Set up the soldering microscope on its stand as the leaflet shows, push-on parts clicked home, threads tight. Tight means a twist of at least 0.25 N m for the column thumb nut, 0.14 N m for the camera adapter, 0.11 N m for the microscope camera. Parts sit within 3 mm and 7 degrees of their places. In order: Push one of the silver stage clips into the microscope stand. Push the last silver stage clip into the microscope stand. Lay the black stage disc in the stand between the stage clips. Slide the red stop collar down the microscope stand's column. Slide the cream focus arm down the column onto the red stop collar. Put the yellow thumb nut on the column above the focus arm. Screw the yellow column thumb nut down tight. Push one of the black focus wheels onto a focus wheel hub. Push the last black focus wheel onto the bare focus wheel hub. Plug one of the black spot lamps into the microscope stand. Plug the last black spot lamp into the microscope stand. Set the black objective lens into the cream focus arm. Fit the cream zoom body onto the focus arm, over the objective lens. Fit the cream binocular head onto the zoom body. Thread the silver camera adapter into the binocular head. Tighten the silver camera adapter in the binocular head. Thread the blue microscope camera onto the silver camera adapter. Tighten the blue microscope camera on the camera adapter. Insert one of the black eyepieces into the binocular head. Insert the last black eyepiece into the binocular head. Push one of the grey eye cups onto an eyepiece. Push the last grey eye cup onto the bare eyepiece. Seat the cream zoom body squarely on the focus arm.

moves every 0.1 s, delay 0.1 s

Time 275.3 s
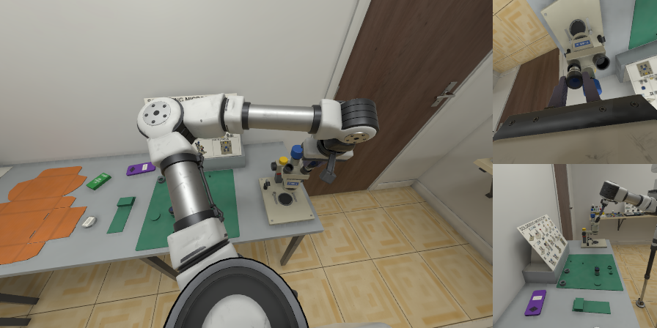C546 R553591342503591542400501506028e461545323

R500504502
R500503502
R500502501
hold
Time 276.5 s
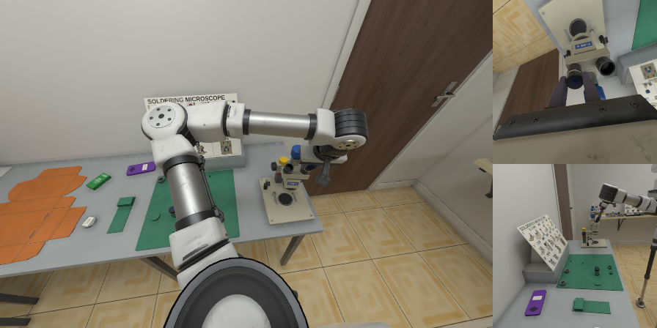C546 R554597345503591542400501506028e461547325

hold
R500501501500501500510
hold
hold
hold
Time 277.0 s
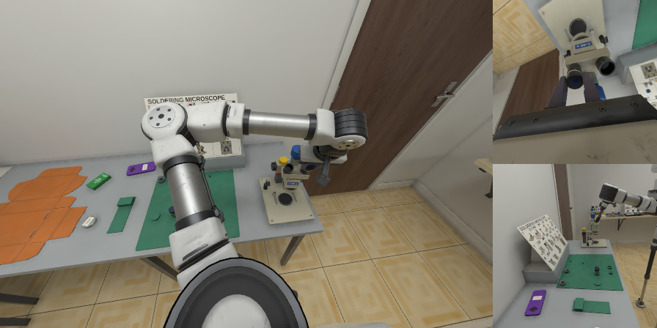C546 R553597345504591542400501507028e461547325

hold
hold
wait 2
R500491495
R499481491500499500511
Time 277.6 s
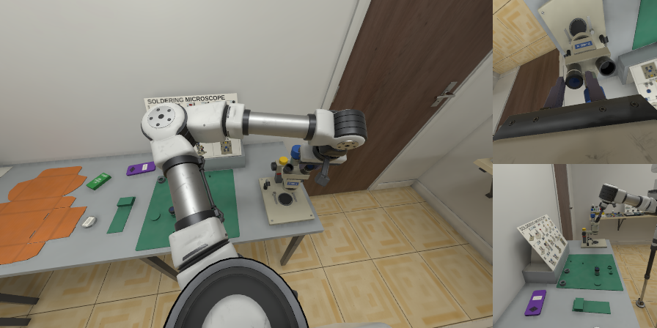C546 R553597345504591542400501507038e461548324

R498473490499498499500
R496473491498497499500
R483486494497494498500
R469502497496490496500
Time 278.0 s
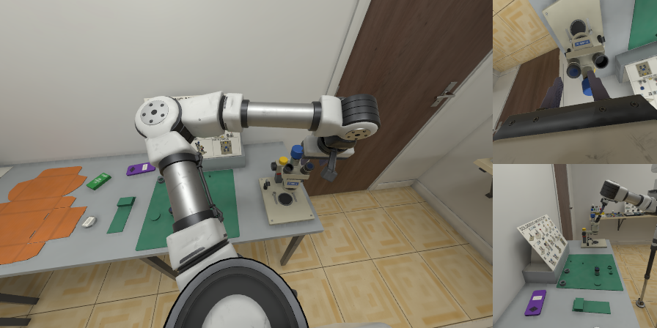C546 R553588342504591541400502504049e460543322

R455514499495487495500e457521482
R447519498495486495500e450527475
R443522498494485495500
R442523497494484495500
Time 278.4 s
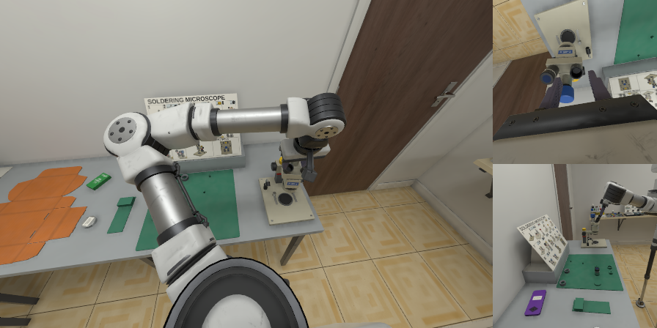C546 R535591341503593536401508487049e444550315

R442523497494484495500
R443523498494484496500
R443523498494484496500
R443523498494484497500
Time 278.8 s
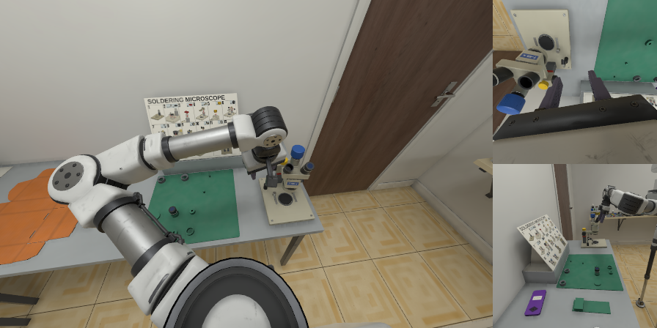C546 R511601340503596529408514464049e424562297

R442522498494484497500
R442522499494484497500
R442523498495483498500e484522454
R442523498495483498500e489521457
